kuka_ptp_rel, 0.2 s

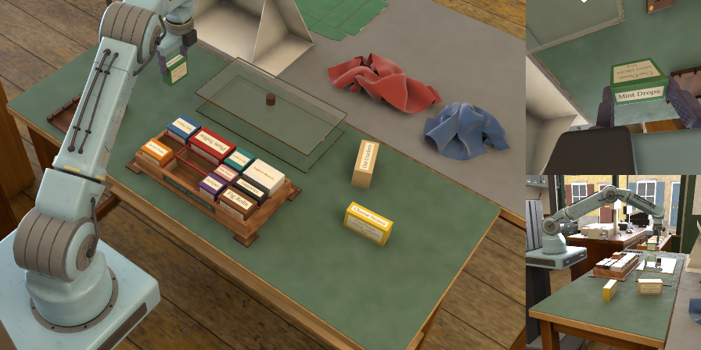R joints -19 57 9 60 -30 74 101, 674 261 127, 1 0 -100, -100 6 -1, 60. Torso joints 582. Base. Camera -266 -661 1219, 53 37 -76, 60 -80 3

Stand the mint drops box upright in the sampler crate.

PTP_REL {A1 0.90, A2 -3.42, A3 1.36, A4 5.48, A5 -0.75, A6 -2.14, A7 -4.83}
GRIP(51.0)
